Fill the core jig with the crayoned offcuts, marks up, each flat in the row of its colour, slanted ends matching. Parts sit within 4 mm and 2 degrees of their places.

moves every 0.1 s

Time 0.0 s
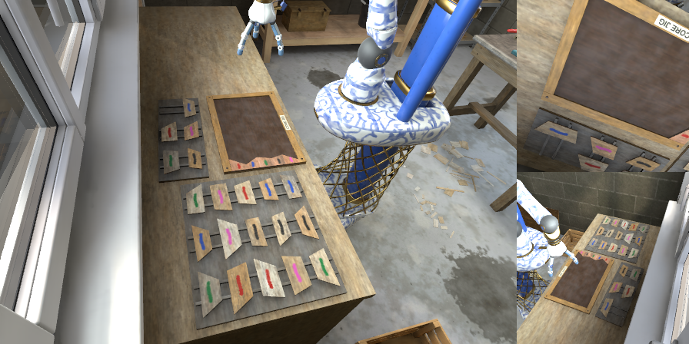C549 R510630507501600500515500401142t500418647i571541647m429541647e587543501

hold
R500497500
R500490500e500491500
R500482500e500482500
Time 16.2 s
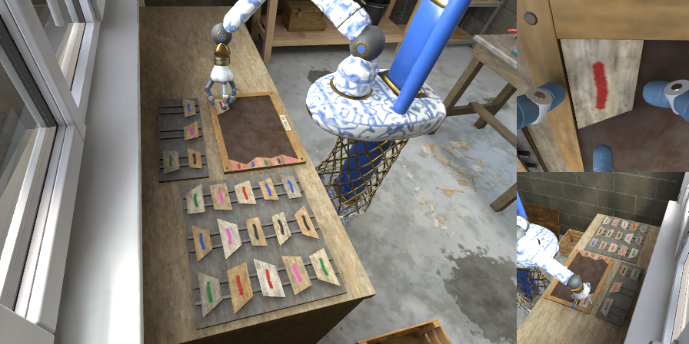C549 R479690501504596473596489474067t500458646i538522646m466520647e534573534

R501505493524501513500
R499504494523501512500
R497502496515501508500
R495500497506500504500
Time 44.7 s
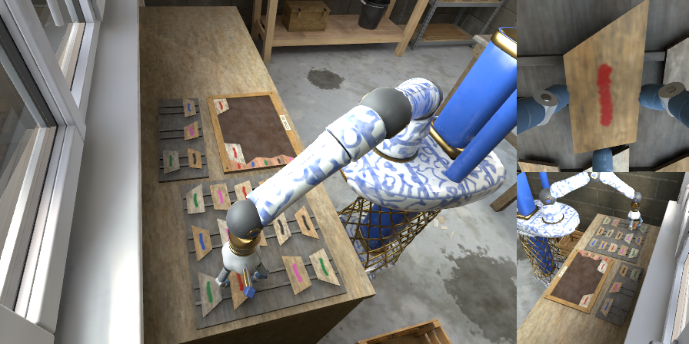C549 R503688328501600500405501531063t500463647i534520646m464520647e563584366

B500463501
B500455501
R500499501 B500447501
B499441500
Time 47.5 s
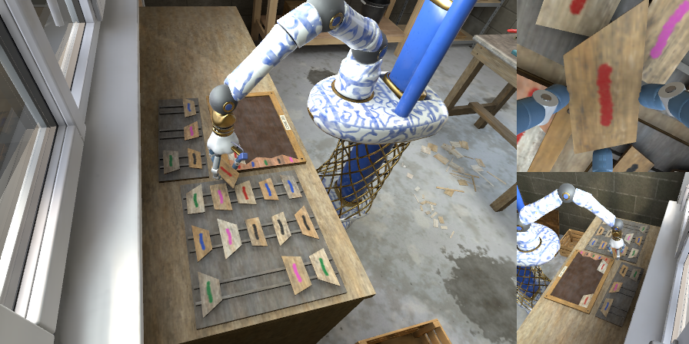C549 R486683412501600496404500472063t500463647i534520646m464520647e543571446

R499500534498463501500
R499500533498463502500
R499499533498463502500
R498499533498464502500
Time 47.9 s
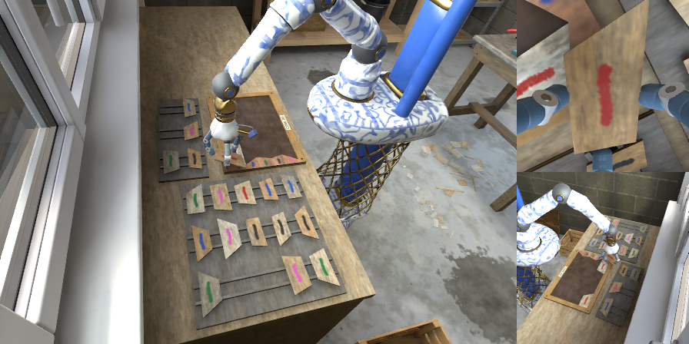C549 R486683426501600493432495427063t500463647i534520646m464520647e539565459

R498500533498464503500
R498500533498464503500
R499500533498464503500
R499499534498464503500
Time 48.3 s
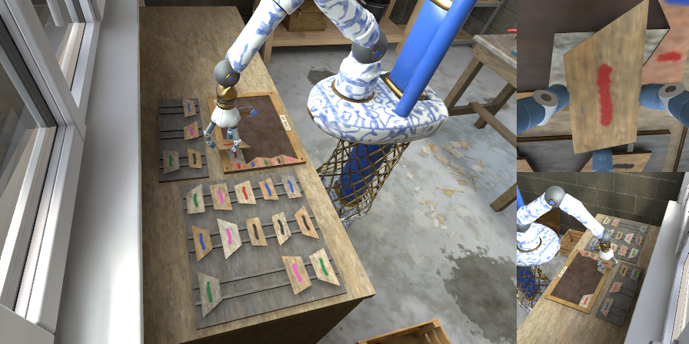C549 R486683439501599490477490403063t500463647i534520646m464520647e536562473

R499500534498463503500
R498500533498463504500
R498500533498464504500
R499499533498464504500
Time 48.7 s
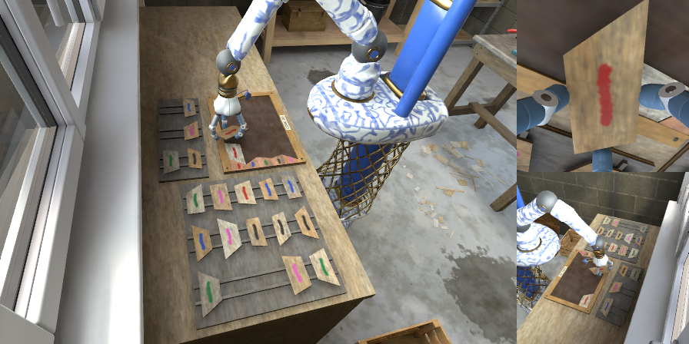C549 R486683453501599487529487405063t500462647i534520646m464520647e534560488

R499499533498464505500
R499500534497464505500
R499500534497464505500
R499501533498464505500
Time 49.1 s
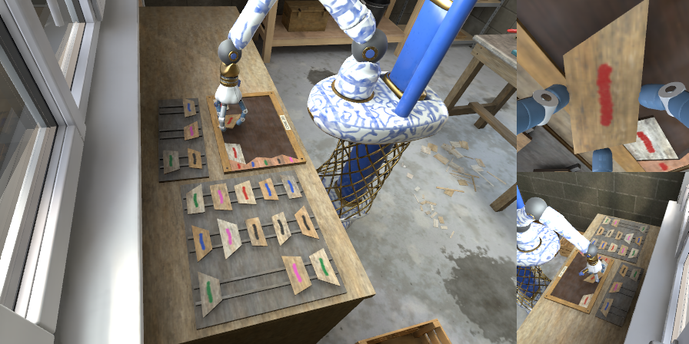C549 R487683467501599484573488433063t500462647i534520646m464520647e534561504

R499504529498468505500e501505529
R499508524498473505500
R499508518499481504500
R499505512499487502500
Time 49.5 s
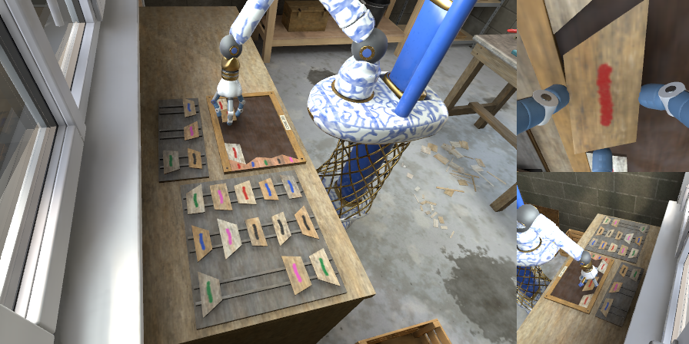C549 R487685477501598482594493467063t500462647i534520646m464520647e535563514

R500503505500493501500
R500501502
hold
hold
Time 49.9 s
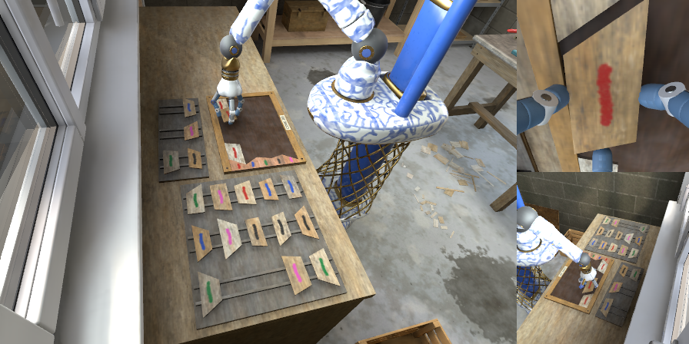C549 R487686479501598482596494473063t500462647i534520646m464520647e535564516

hold
R498503499
R496506498
R497507498
R498506499
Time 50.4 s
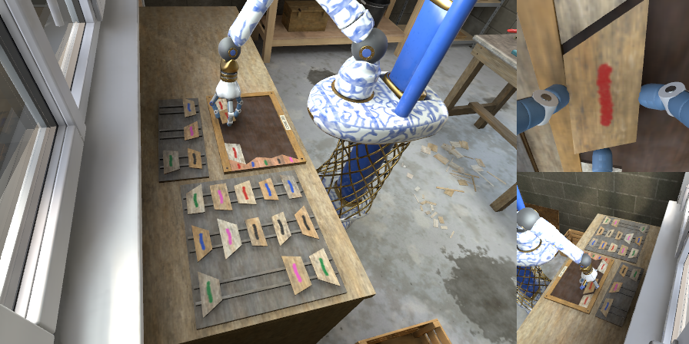C549 R486688478501598482596494472063t500462647i534520646m464520647e533566515

R499505500
R500504500
hold
hold
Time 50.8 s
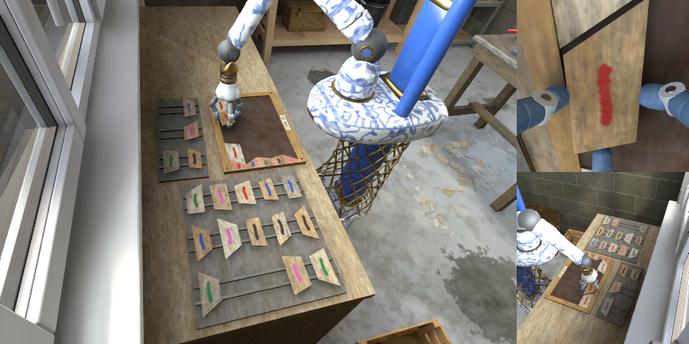C549 R485690478501598482596494472063t500462647i534520646m464520647e532567515

hold
Rt500490500i506503500m499501500
Rt500485499i509505500
Rt500485499i509506500
Rt500499500i502501500m499501500
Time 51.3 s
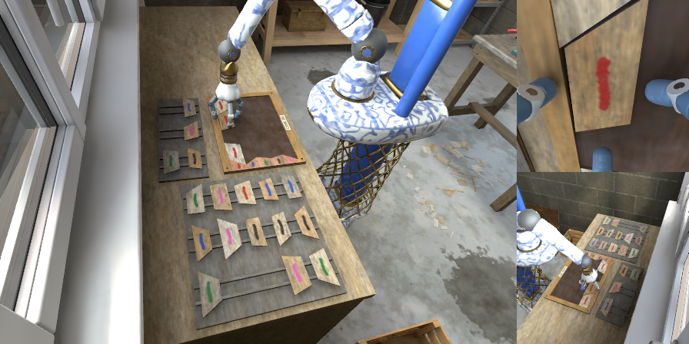C549 R485690478501598482596494472078t500449647i541524647m463521647e532567515

Rt500508500i497498500
Rt500510500
Ri497498500
hold
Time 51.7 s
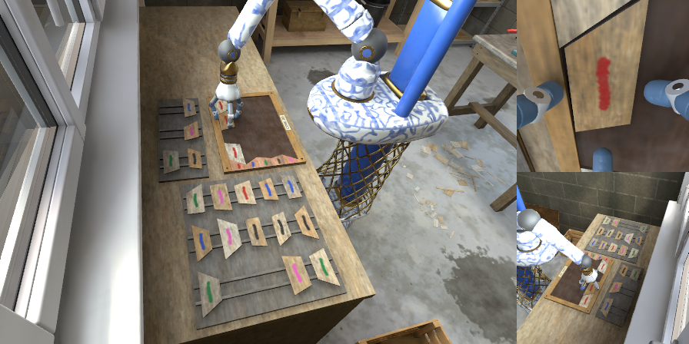C549 R485690478501598482596494472070t500458647i538522647m463521647e532567515

hold
hold
R501502499506500503500
R501504497511500507500
R501504495514500509500
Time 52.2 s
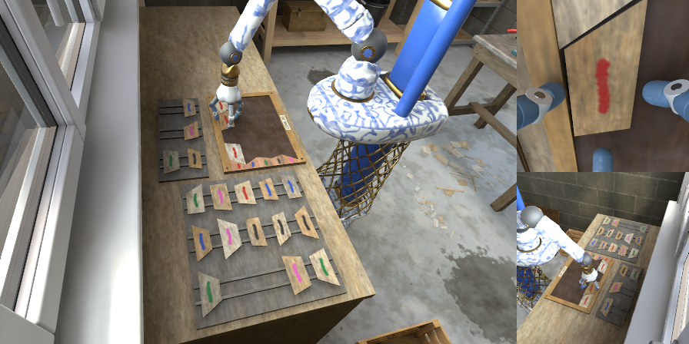C549 R486691478497599490596500472070t500458647i538522647m463521647e532565508

R500503496514501509500
R498502498510500506500
R496501498504500503500
R494501499
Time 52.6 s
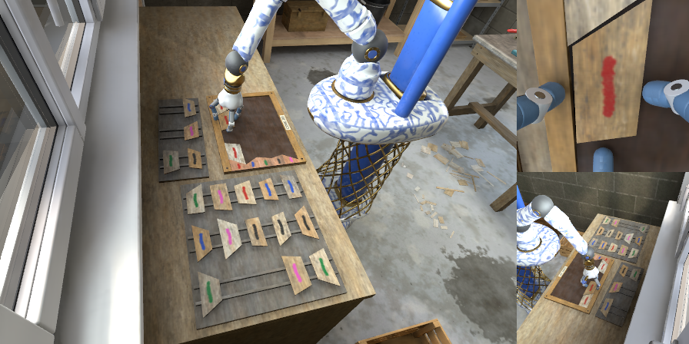C549 R485692477489599503596511473070t500458647i538522646m463522647e533562494

R494500498i499500500
R496500498m499499500
Rm498499500
R501500500i498499501
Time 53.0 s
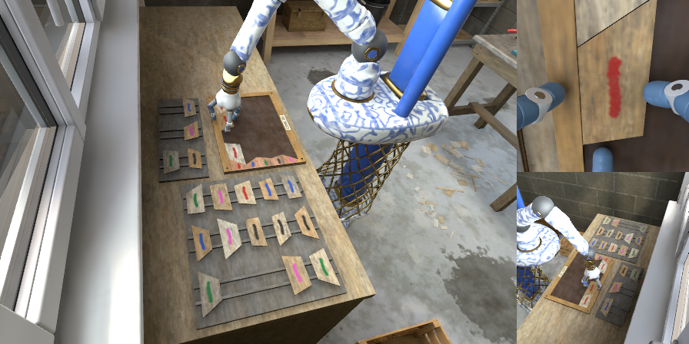C549 R483692477489599503595511473070t500458647i538522646m462521647e532562494

R503500501i498498501m499500500
R503500501i498498501m501501500
hold
Ri500500499
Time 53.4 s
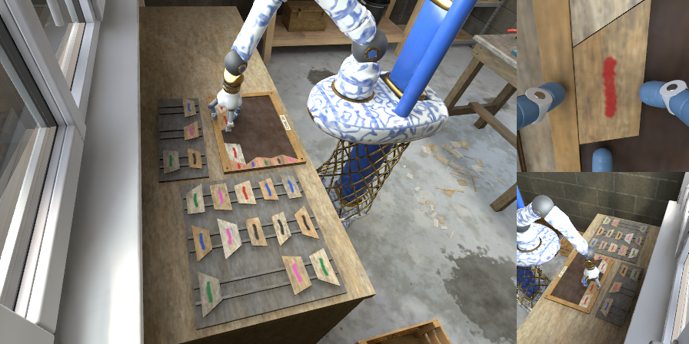C549 R484692477489599504595511473068t500458647i536520647m462522647e533562494

Ri501502499
Ri503503498
Ri502503499
R500499500i501501500m500499500
R500495500i500499501
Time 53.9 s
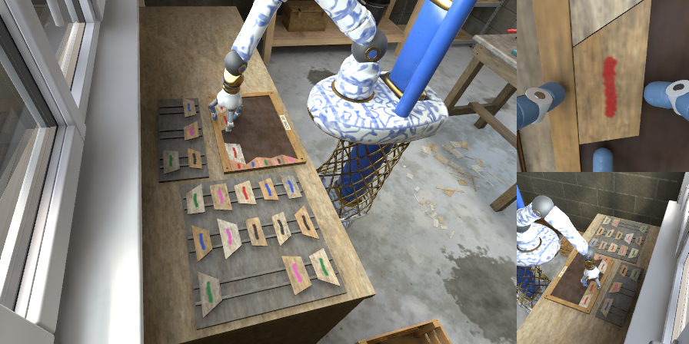C549 R484692477489599503595511473070t500458647i538523646m463522646e533562494

R501490499
R502485493
R504483486i499500500
R507484473500500499500
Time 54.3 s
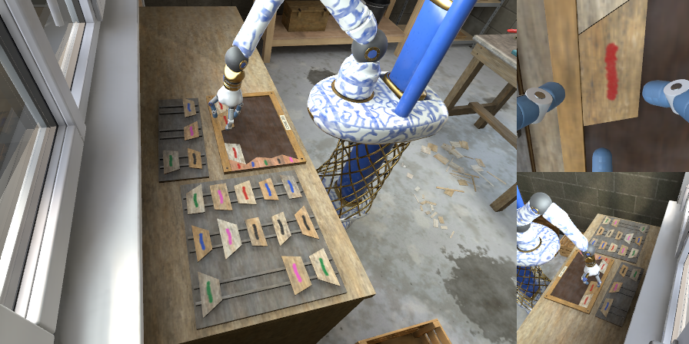C549 R485686474489599503595512473070t500458647i538522647m462521646e535558493

R510487461500500498500
R514492450500500497500
R516497443499500497500
R517500440
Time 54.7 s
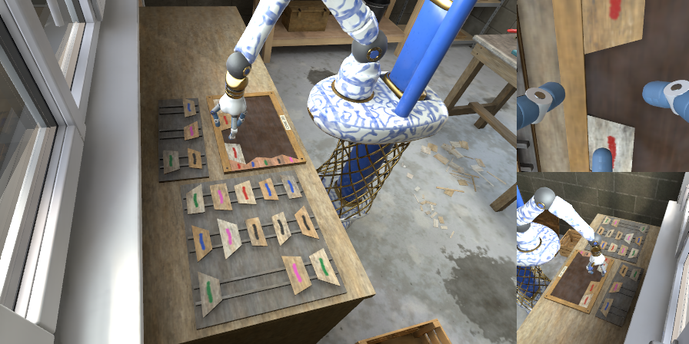C549 R489683455492600503596508472070t500458647i537522646m462521646e537558484

R516500440499500498500
R516500440499500498500
R516500440499500497500
R517500439499500497500
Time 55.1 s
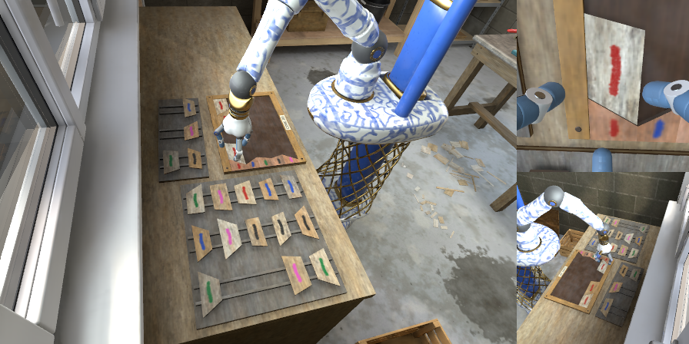C549 R495683429495600502596505472070t500458647i537522646m462521646e536562470

R517500440499500498500
R517502440499500498500
R516504442499500498500
R514507447499500498500
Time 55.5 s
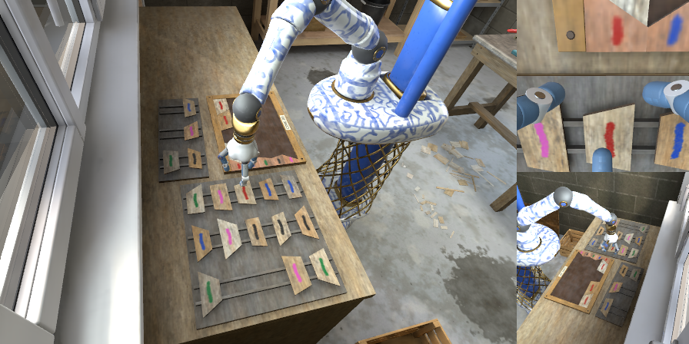C549 R501684404499600502596502472070t500458647i537522646m462521646e536570457

R512508455
R509508467498500499500
R506506479
R503503490
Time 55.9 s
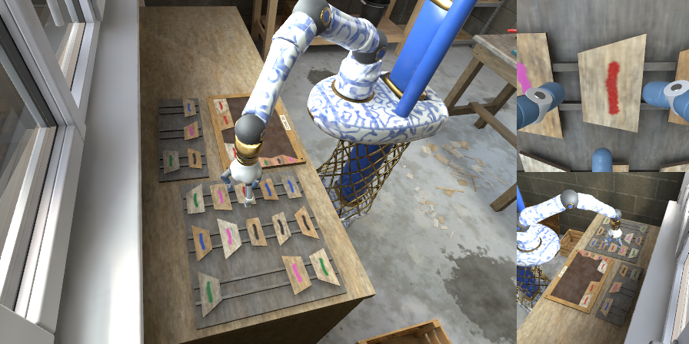C549 R504687390500600500596500472070t500458647i537522646m462521646e537578448

hold
hold
hold
hold
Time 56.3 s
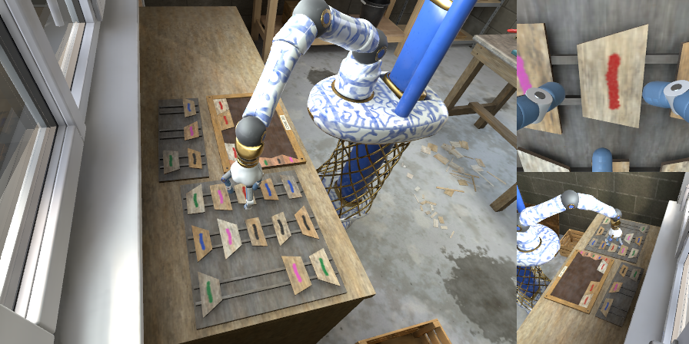C549 R504687389500600500596500472070t500458647i537522646m462521646e537579448

R501502501
R503504501501500500500
R504506502
R503506501
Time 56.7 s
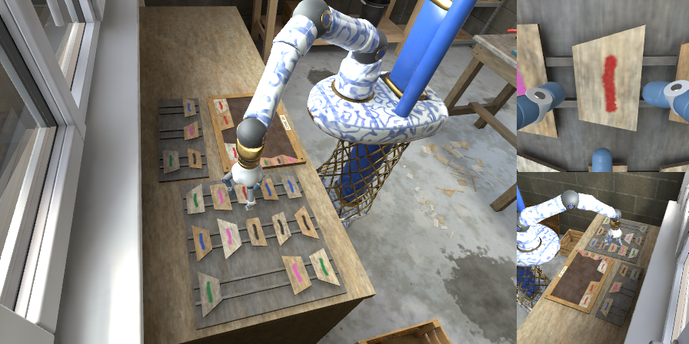C549 R505689389500600501596500472070t500458647i537522646m462521646e537579447

R502507501
R501508500
R500507500
R499505501
